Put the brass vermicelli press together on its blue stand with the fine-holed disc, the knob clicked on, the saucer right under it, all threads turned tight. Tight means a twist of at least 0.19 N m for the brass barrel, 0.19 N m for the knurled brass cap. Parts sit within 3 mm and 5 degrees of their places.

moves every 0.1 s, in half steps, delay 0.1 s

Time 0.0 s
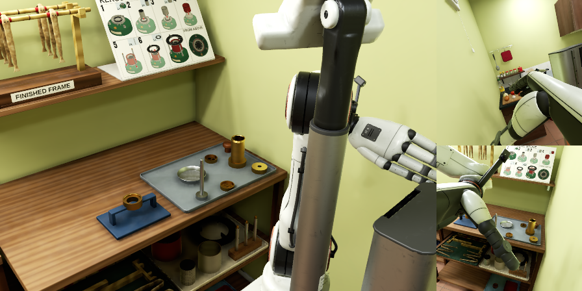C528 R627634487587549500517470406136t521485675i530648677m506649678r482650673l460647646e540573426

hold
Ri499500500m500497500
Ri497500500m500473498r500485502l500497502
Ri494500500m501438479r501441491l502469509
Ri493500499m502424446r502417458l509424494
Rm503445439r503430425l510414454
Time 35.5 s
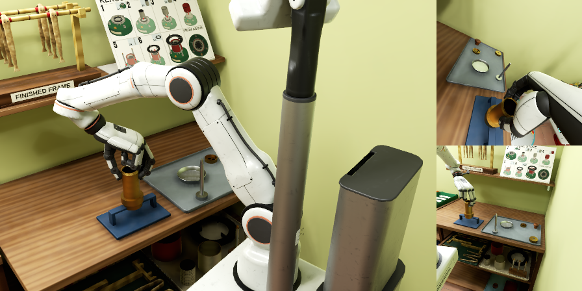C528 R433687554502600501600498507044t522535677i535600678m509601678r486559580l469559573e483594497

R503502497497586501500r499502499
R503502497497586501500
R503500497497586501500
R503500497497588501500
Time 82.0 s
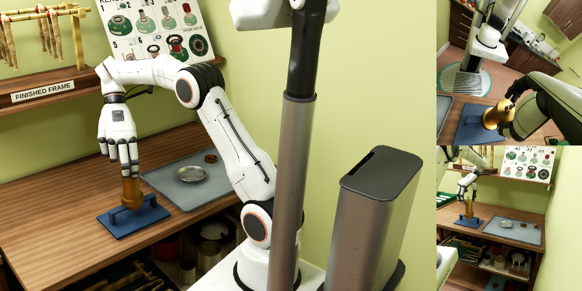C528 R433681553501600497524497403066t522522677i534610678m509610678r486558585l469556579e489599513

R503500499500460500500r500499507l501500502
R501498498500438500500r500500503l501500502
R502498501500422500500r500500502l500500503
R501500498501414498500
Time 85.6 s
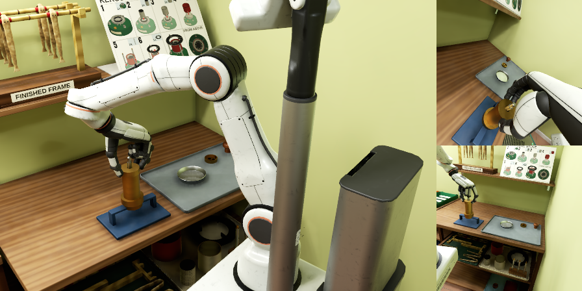C528 R434682554502600501580498560052t521530676i534603678m509603678r486558582l470558575e494583487

R502500501498586499500
R502500501498588499500i498490498r499502498
R504500502498588499500
R504500502498586499500
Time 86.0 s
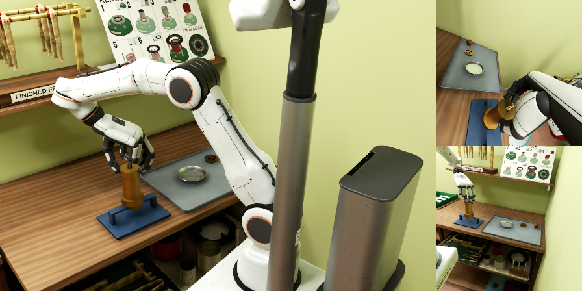C528 R434681554503600500600497498052t522530676i534603678m509603678r486559580l469559573e483594498

R504500502497586501500
R504500500497588501500
R504500500497590501500
R504500500497586501500
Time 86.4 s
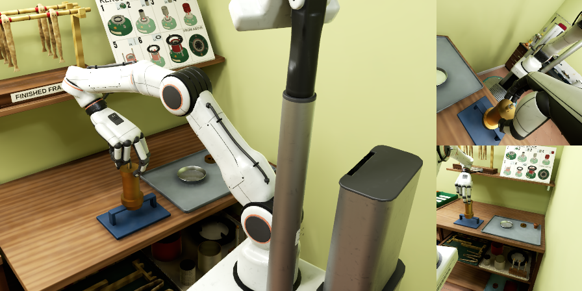C528 R433681554503600499578497437052t522530676i534603678m509602677r486560580l469559573e482601509

R504500500497582501500t502518497i499492499m500492498r500501499
R504500500499570502500t501507499i500497499m500497499
R504500500499552502500t500499500i500501500m500501500r500499500
R503500497498528504500m500501500r500499500
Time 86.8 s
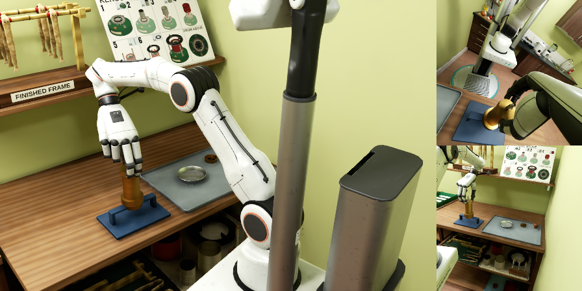C528 R433681554503600498533497406053t521529676i534603677m509603678r486560579l469559572e488599513

R503498499498510504500t501499500i500502500m500502500
R503498499t501499500i500503500m500502500
Rt501496500i500505500m500505500r500500501l500499501
Rt500495500m500505500r500499502l501498505
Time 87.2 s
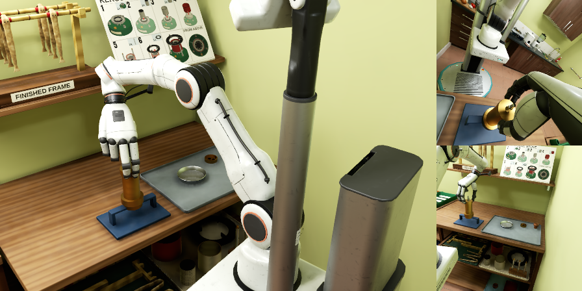C528 R434682553501600497525497403058t521526676i534606678m509605678r486559580l469559572e489598513

Rr500498508l500498504
Rt500499500i500501500l501498508
R501498498500486500500l501499505
R501498498500466500500r500500503l501500504
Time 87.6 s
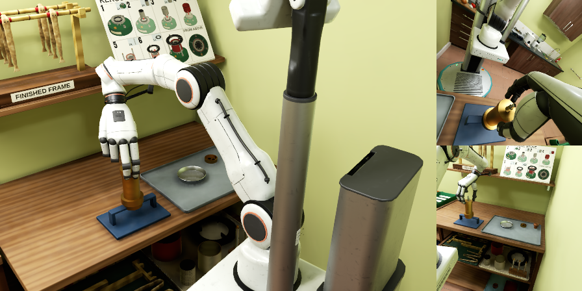C528 R434681554501600497529497404066t521522676i534609678m509610678r486557588l469556581e488599513

R501500498500444500500r500500503l501500503
R500500500500428500500r500500503
R499500497501418498500r500500503l500500502
R499500497501414498500r500500503l500500502
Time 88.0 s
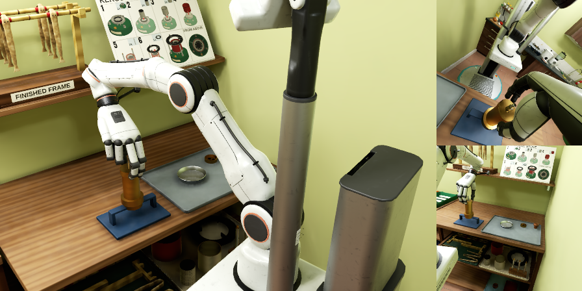C528 R434682554501600497566497425066t522522676i534609678m509610678r486557591l470556583e483601509

R501498498501414498500
R501498498502414496500
R502498496503412497500
R502498496503412499500
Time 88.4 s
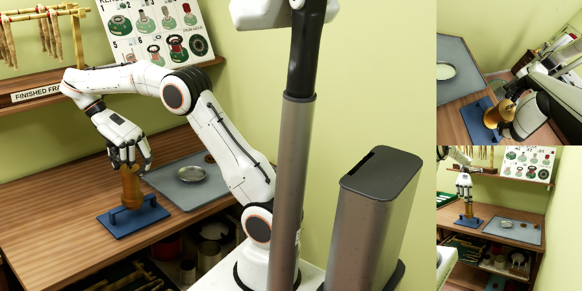C528 R433682554503600498598497481066t522522676i534609678m509610678r486557593l470556585e483595499

R503496499500414500500
R503496499500412500500
R503496499502412501500
R501496498504412502500
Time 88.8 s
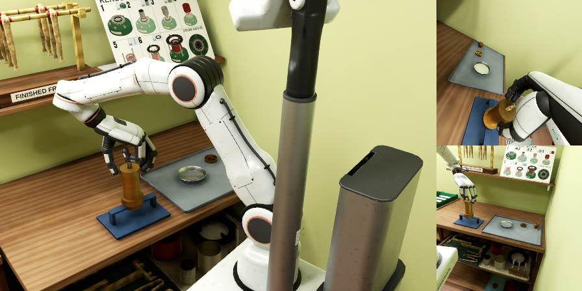C528 R434682554503600499589498545066t522522676i534609678m509610678r486557593l470556585e493584488

R501496498502412501500
R503496497502412501500
R503498497501412503500
R503498497501414503500
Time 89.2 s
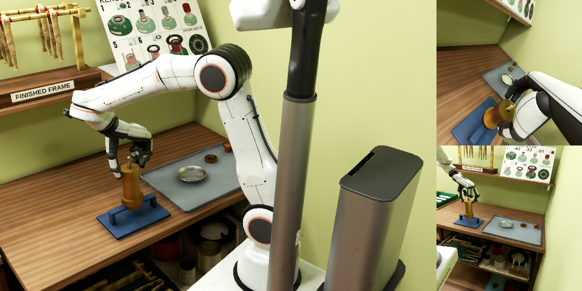C528 R434682554503600500542498591066t522522676i534609678m509610678r486557593l470556585e509576478

R503496499501414503500
R503496499501412503500t500501500m500499500
R504496500501428503500t500505500i500496500m500495500
R504496500500444504500
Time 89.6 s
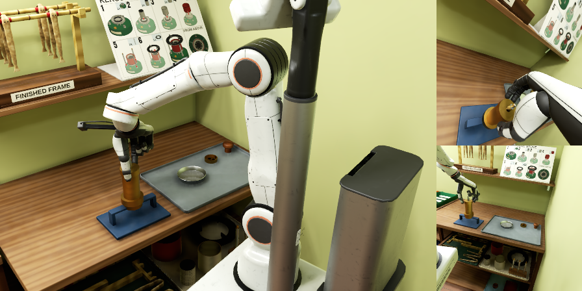C528 R434683553502600501479500598065t522523676i534609678m509609678r486557593l470556585e524573472

R503496499500466504500t500505500i500496500m500495500
Rt500504500i500496500m500501500
Rm500501500
Rt499500500i499501500m500499500
